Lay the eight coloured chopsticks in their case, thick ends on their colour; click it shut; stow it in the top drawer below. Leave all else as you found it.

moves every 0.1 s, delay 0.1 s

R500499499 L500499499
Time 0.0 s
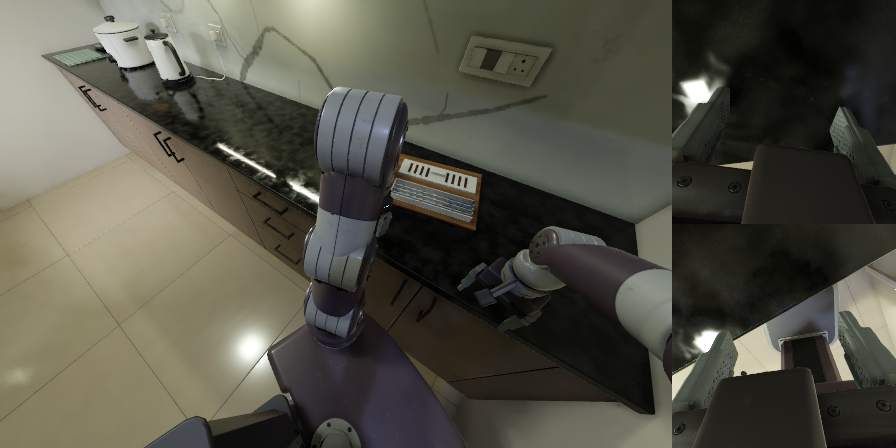C553 R583627292500600500554500416094e562536235 L527634356500600499553499415094e508532307 E557552

R500498499 L500498499
R500494499e500495500 L500494499e500495500
R500489499e500489500 L500489499e500489500
R500484499e500484500 L500484499e500484501
R499481498e500481500 L500480498e500481500
R499476499e499478499 L500475498e499478498
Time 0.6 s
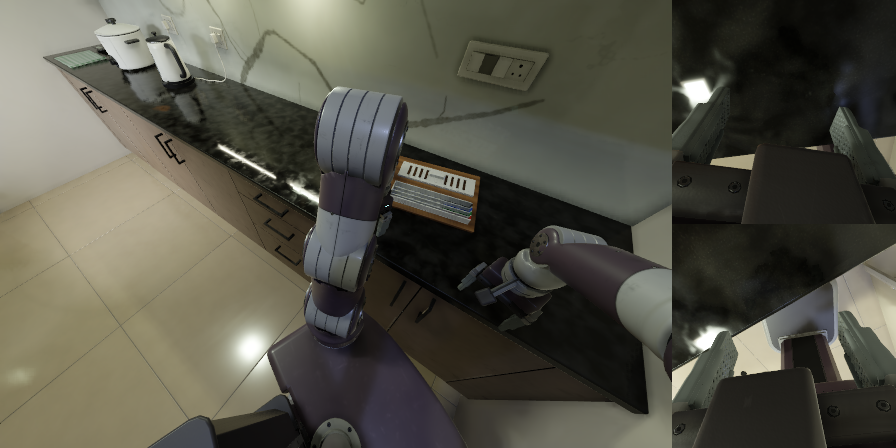C553 R584627292500600500554500416094e562536235 L527634356500600499553499415094e508532307 E557552

R500473499e499477498 L500473499e499477497
R500473499e500477499 L499474499e499478498
R500477499e500478499 L499477499e500478499
R500479499e500479500 L500478499e500478500
R500478499e500478500 L500477499e500478500
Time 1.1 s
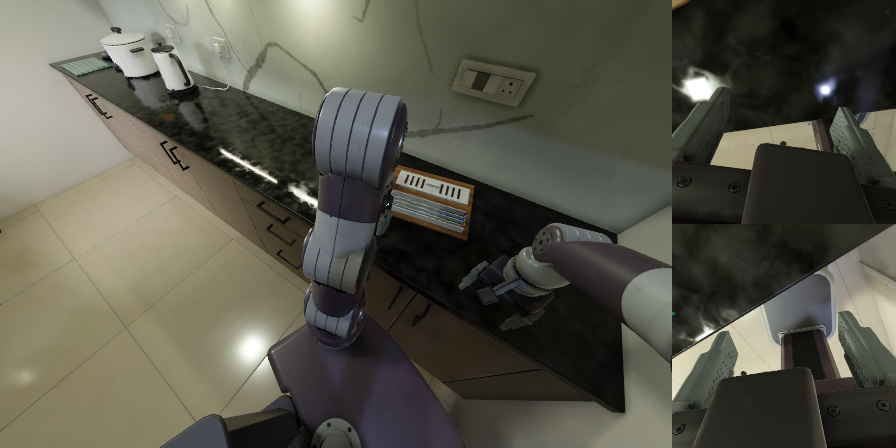C553 R583625292500600500554500416094e561535234 L527632356500600499553499415094e508531306 E557552

R500477498e500477500 L500477499e500478500
R500477499e500477500 L500476499e500478500
R500478499e500479500 L500478499e500478500
R500478499e500478500 L500477499e500478500
R500479499e500479500 L500478499e500478501
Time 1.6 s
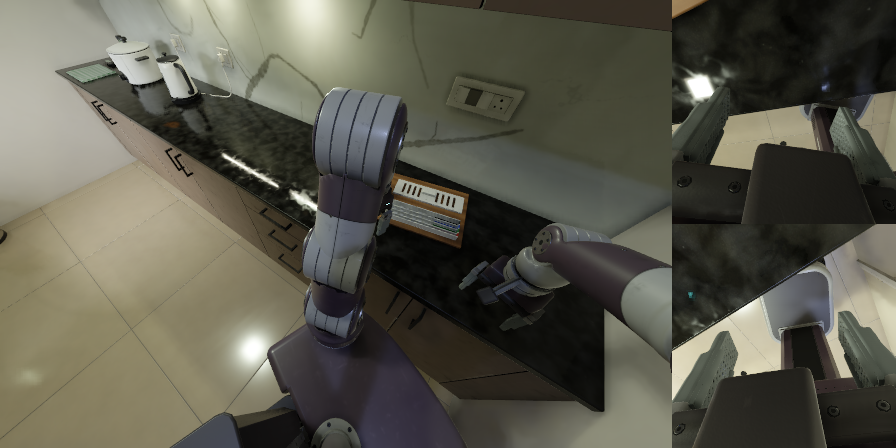C553 R583625292500600500554500416094e561535234 L527632356500600499553499415094e508531306 E557552

R500478499e500479500 L500478499e500478500
R500477499e500478500 L500478499e500479500
R500478498e500479500 L500478499e500479500
R500479499e500480500 L500478499e500478500
R500478499e500479500 L500477498e500478500
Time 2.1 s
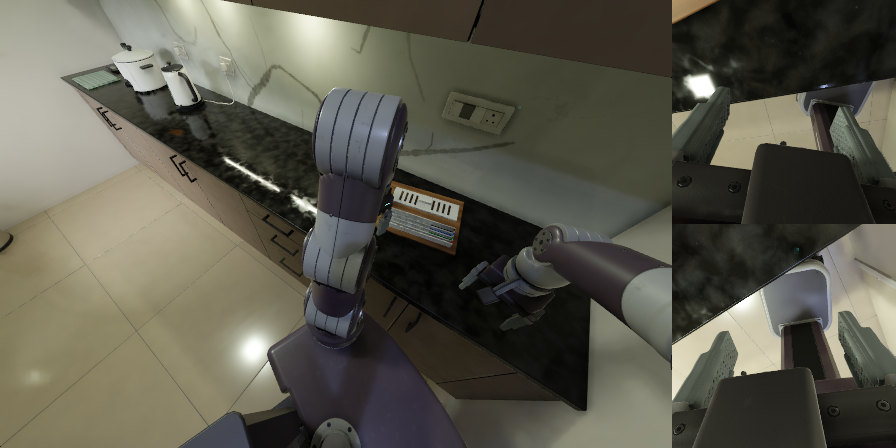C553 R584625292500600500554500416094e561535234 L527632356500600499553499415094e508531306 E557552

R499476499e500477500 L500476498e500478499
R499477498e500478500 L500477499e500478500
R500478499e500479500 L500478499e500478501
R500478499e500479500 L500478499e500478501
R500479499e500479500 L500479499e500478500
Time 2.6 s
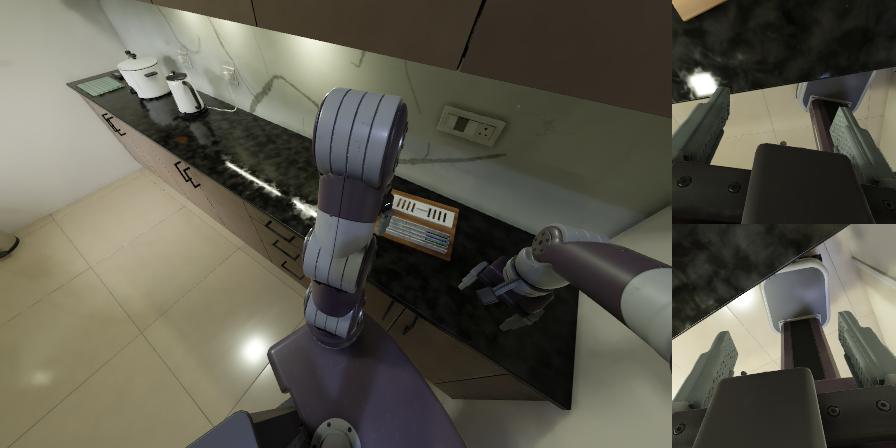C553 R583625292500600500554500416094e561535234 L527632356500600499553499415094e508531306 E557552

R500482498e500480501 L499482498e501479502
R500486498e501482502 L499486498e501481503
R500491499e500488501 L500491498e501488502
hold
R500498499 L500498499
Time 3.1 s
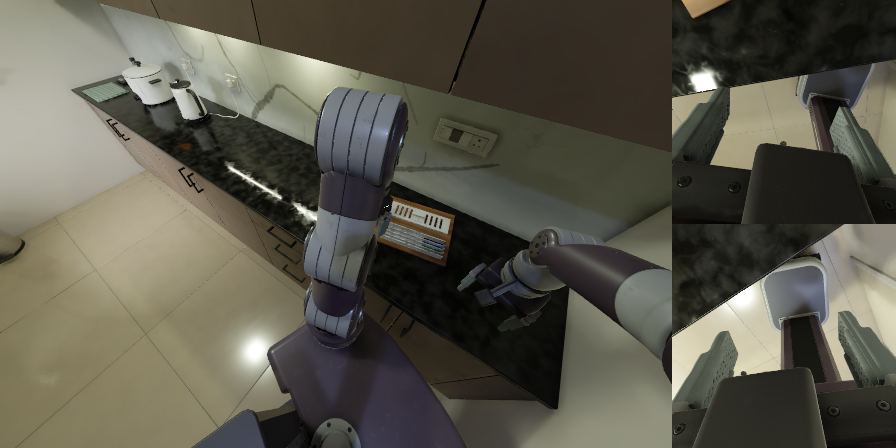C553 R583627292500600500554500416094e562536235 L527634356500600499553499415094e508532307 E557552

hold
hold
hold
B501500502
B505499512
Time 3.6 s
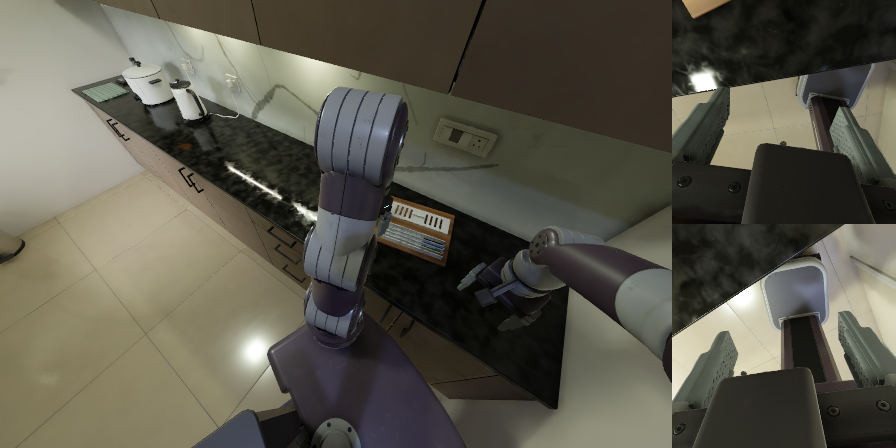C553 R583627292500600500554500416094e562536235 L527634356500600499553499415094e508532307 E557552

B511498528
B519496545
B525496558
B528495566
B529496569
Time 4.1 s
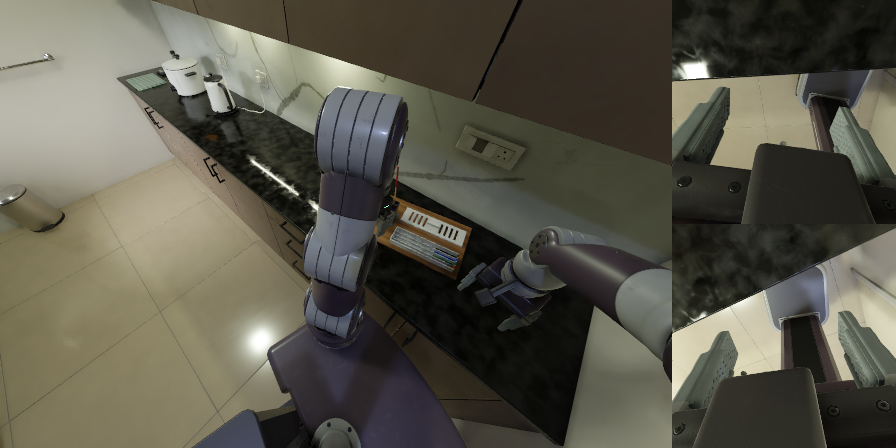C553 R584627292500600500554500416094e560536234 L527634356500600499553499415094e509532307 E557552

B528496568
B525496561
B520496549
B514498532
B507499515
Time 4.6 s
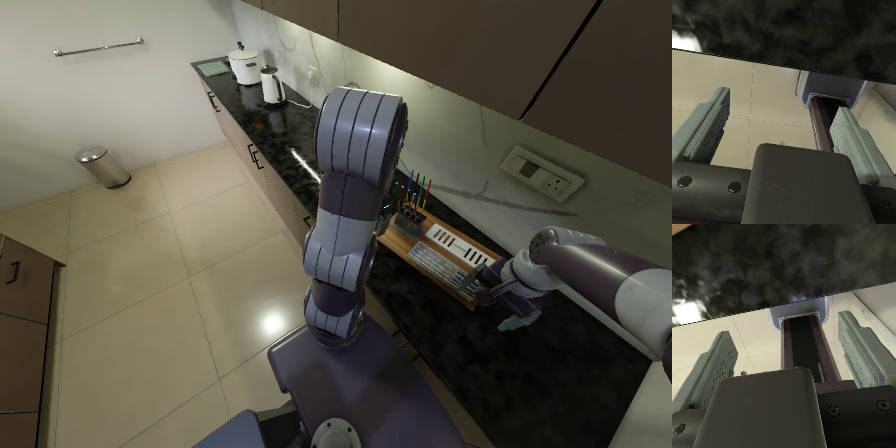C553 R583627291500600500554500416094e560536234 L527634356500600499553499415094e508532306 E557552

hold
hold
hold
hold
hold
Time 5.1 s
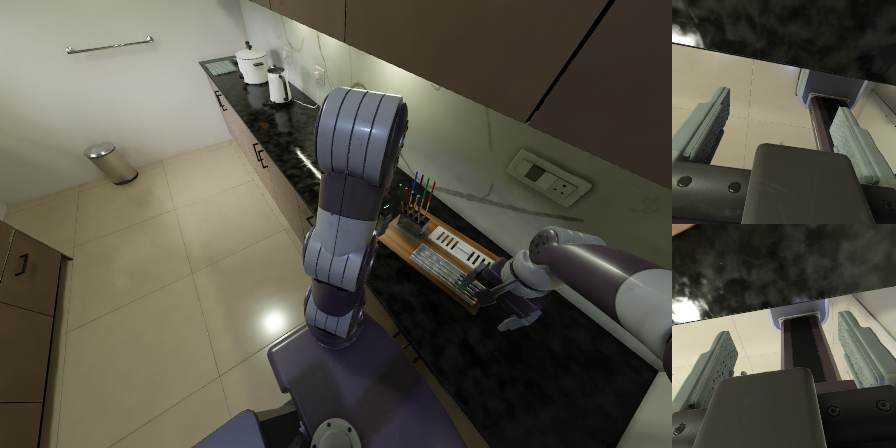C553 R584627292500600500554500416094e562536235 L527634356500600499553499415094e509532307 E557552

E494500
E473501
R499499498 E441502
E406503
E379504
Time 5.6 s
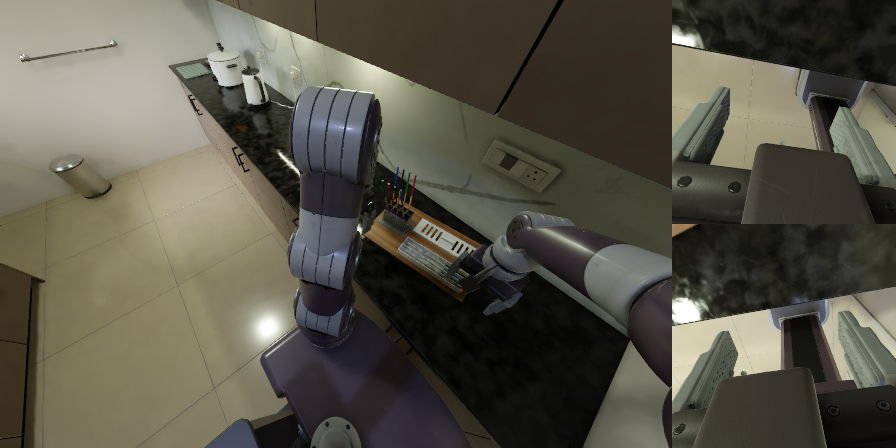C553 R575627302500600500565500424094e561536243 L510634359500600499564499423094e498532307 E550552

E365505
E366505
E383504
E414503
hold
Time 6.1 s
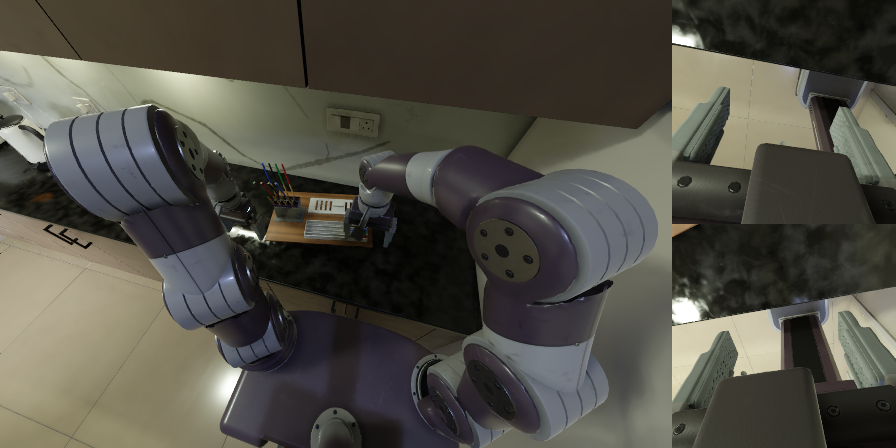C554 R517626334500600500598500479094e542535278 L431633339501600499598499479094e453531291 E512554

hold
hold
hold
hold
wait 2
R510505506505495502460 L501502506507497504460
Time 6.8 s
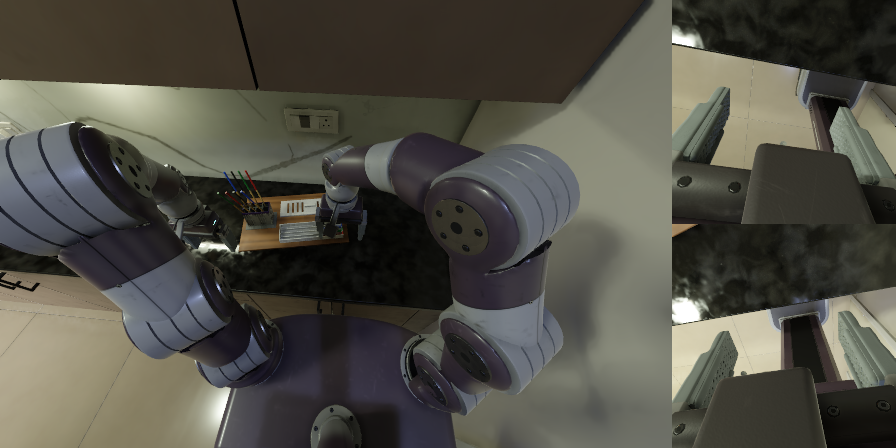C554 R504626335500600500600500491094e536535283 L419633330501600499600499490094e446531285 E505554

R520512513510489504460 L501505513514495507460
R530518518516484505460 L502507519519493509460
R535520521519482504469 L502508522522492510481
R538521521521481501500 L503508524525491509500
R539520520523481498500 L503507523526492508500e503504499
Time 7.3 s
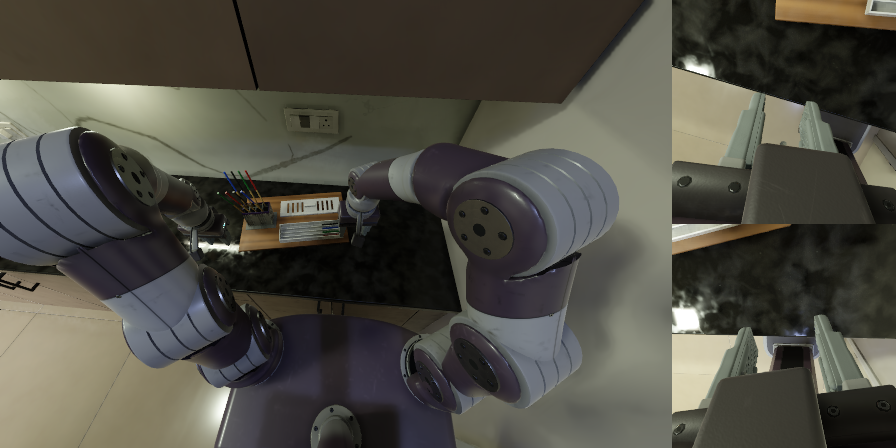C554 R515633342492598519599506512054e541535281 L419637337488597522599512501034e449531282 E505554

R540520518523482494500 L503507523526492506500
R540520515523483491500 L505506523527493504500
R541519513523485489500e508507513 L507505524528494503500
R543519512522486486500 L507506523528495502500
R546518511521488483500 L507506523528496500500
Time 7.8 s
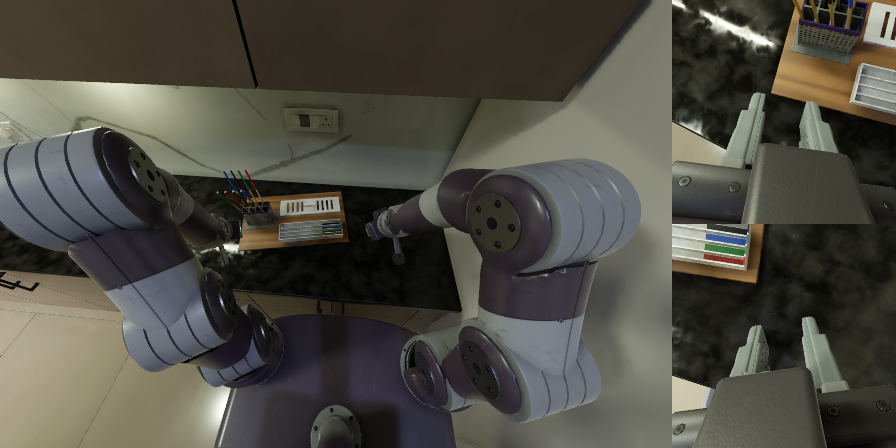C554 R533643351490585552590485541033e546537282 L420640350474575560596516522034e448534288 E505554

R543517508520490481500 L508505522528497499500
R540516504519492480500 L509504521528498498500
R537515502516494480500 L510504519528499498500
R529511500513495483500 L510505519528500497500
R521508499509497487500 L510505518528500496500
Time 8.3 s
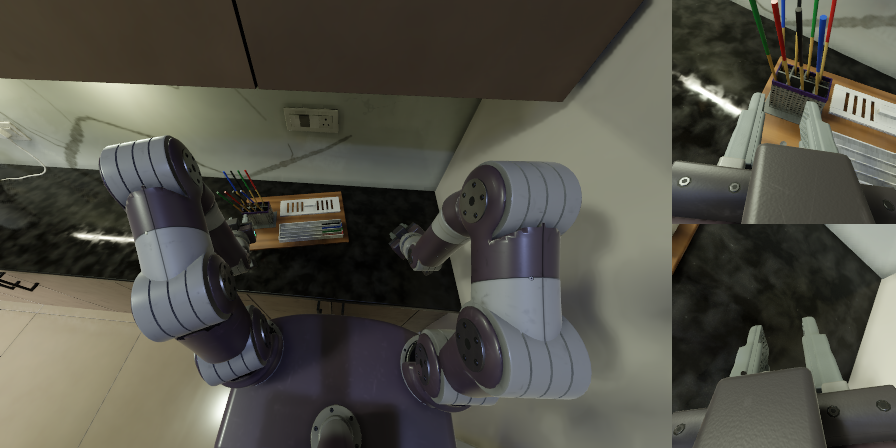C554 R555652355503565576571445544033e553547295 L424643361470540587595501532034e442551311 E505554

R511504499505499492500 L511504517527501495500
L511503514526502495500
L509503511521503496500
L507502507516503497500
L504501503509502498500
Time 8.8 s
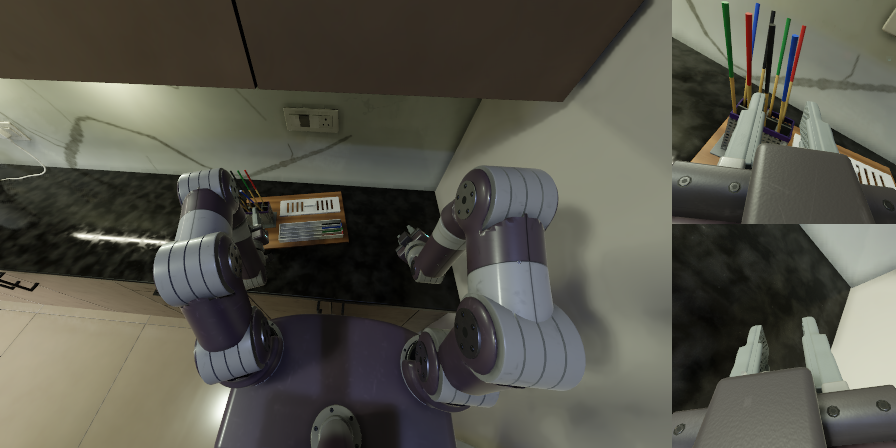C554 R560654354508557582561433541033e555553299 L429645370473501596594480526034e441578327 E505554

Le508502476
Le508496474
Le508494474
Le508494474
Le508494474
R501499499 L501498499
L501498498
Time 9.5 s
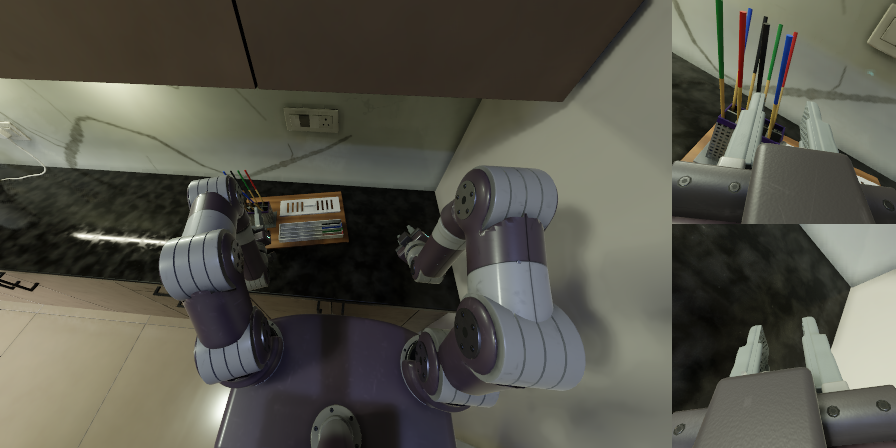C554 R560654354508557582562433541033e555553299 L430646371475494597594476523034e441583328 E505554

hold
hold
hold
L496496507500500500481
Re500500501 L492492515e498489493
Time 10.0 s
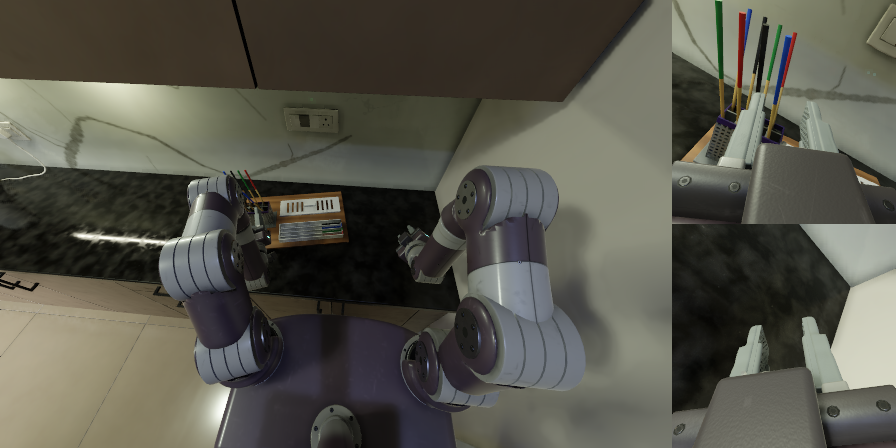C554 R560654354508557582562433541033e555552299 L430646371475494597594476523034e441582328 E505554

L490490521500499501500e498487494
L490491522e498489497
L491493521
L494496518
L496497513499499501500
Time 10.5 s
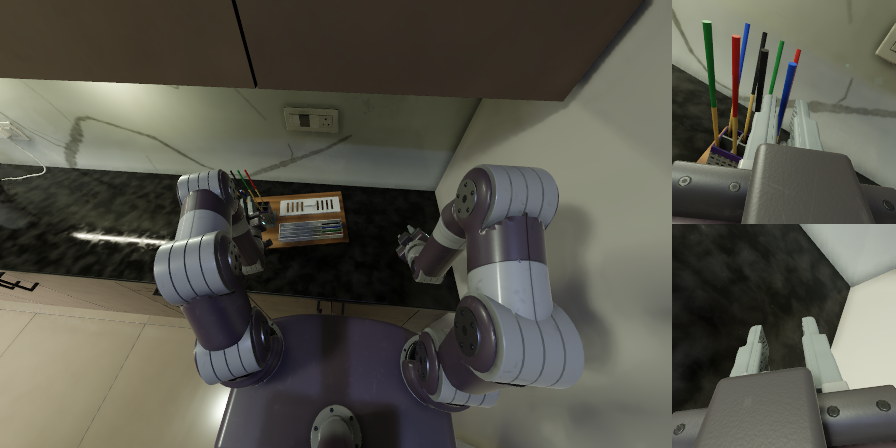C554 R560654354508557582562433541033e555552299 L425642382474493596594477524015e440577327 E505554

L498498508499499501484
L499499503
L500499500
hold
L499497499500500500500
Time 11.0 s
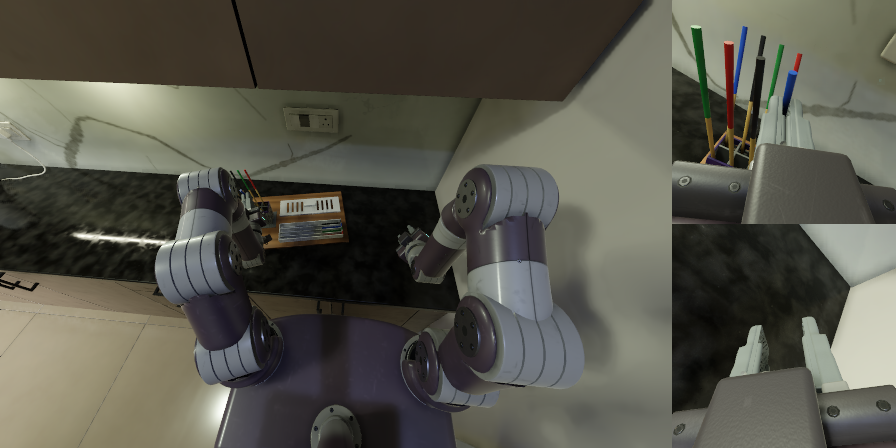C554 R560654354508557582562433541033e555552299 L424642386473494596594478525005e440577327 E505554

L498482497
L497464495500499500500
L496446492500498500500
L497437494499498501500
L506444512491502505500
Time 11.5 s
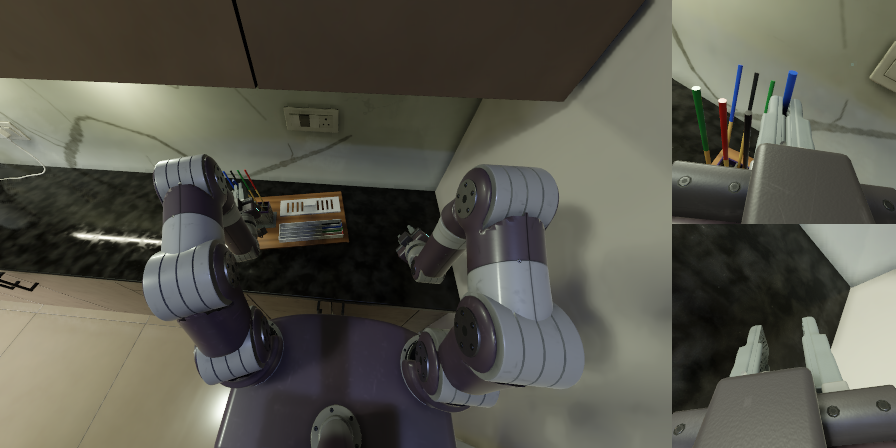C554 R560654354508557582562433541033e555552299 L423626384472495596594478526005e442564320 E505554

L517460530481506510500
L528479539475509513500
L535494539473512514500
R500499499 L541505536473515514500
L545511530474517515500
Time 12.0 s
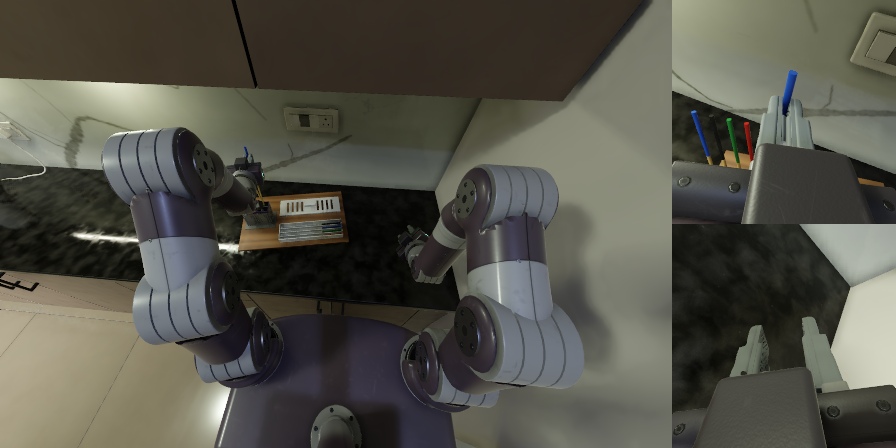C554 R560654354508557582562433541033e555552299 L434612400483525595599505516005e450543304 E505554

L548516523475518515500
L550520518476519515500
L552524512478520515500
L553529506478522515500
L552535500479522514500
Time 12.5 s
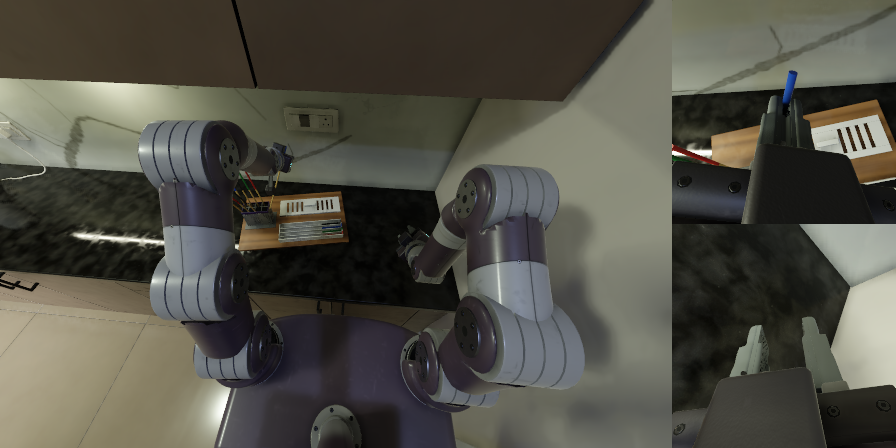C554 R560654354508557582562433541033e555552299 L459622410501561579592530476005e457543309 E505554

L550541495480523514500
L549548489480523514500
L546552484480524513500
L539556480480524513500
L533557477480524512500
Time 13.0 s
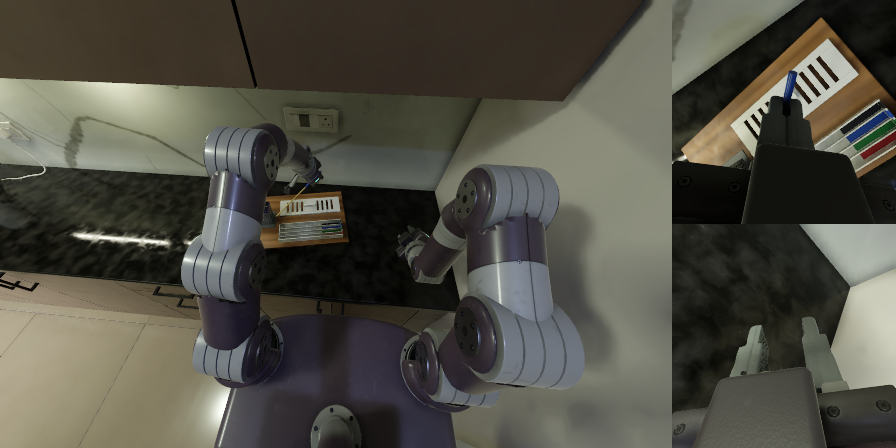C554 R560654354508557582562433541033e555552299 L483646406509587549564533430005e466552321 E505554

L526555474480524512500
L520551471480523511500
L515543469481522510500
L511534470483520508500
L506522476486516506500
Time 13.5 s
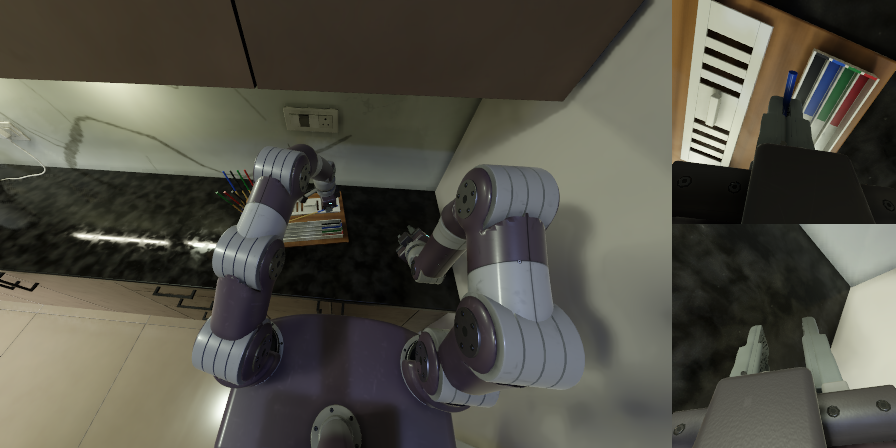C554 R560654354508557582562433541033e555552298 L494672391503599513523512403005e476569332 E505554

L503513482490511504500
L501505490495505502500
L500500496498502500500
hold
L499499499
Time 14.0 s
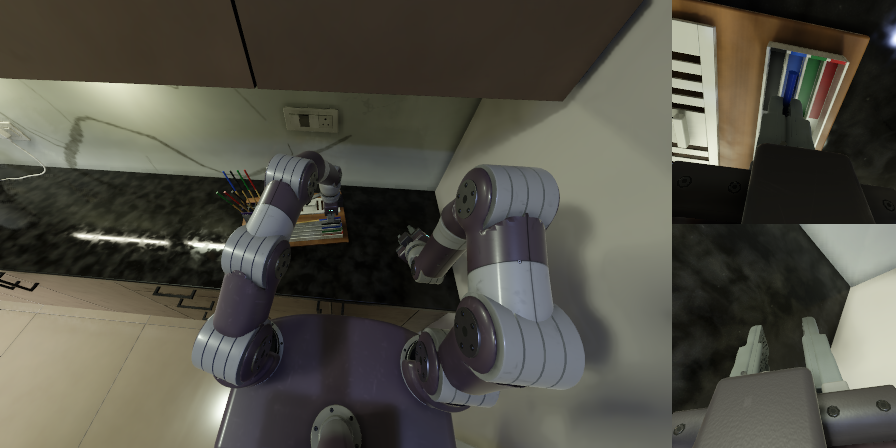C554 R560654354508557582562433541033e555552299 L496677385499600500509500400005e480575334 E505554

L499501499
L498506498
L497513496
L497516496
L498516498
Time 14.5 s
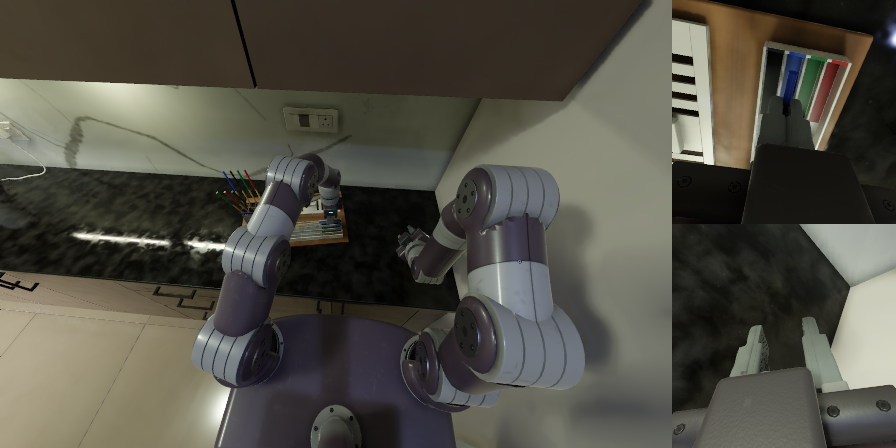C554 R560654354508557582562433541033e555552299 L495681384499600500509500400005e480576335 E505554

L499512499
L499509499500500500510
hold
hold
L500499499
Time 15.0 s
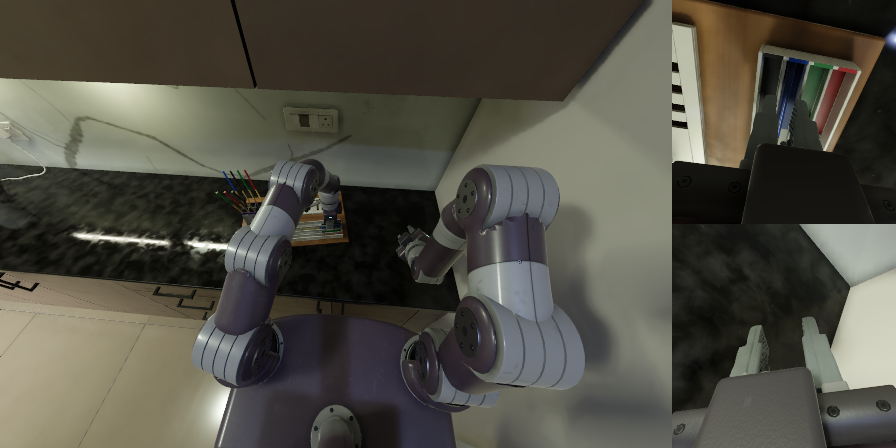C554 R560654354508557582562433541033e555552298 L495686384499600499509500400015e480580337 E505554

L499497499501499500500
L495484498504496499500
L489469497508491497519
L481462494514483494500
L474464492518477492500
